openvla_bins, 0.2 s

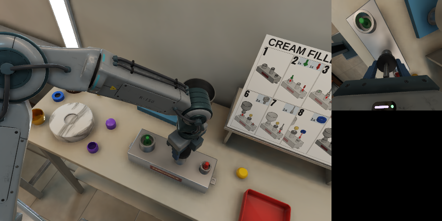R 54 122 698, -6 59 81, 75 -51 43, 52. Camera 765, 6 -59 -81

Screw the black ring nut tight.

128 128 128 123 179 198 98
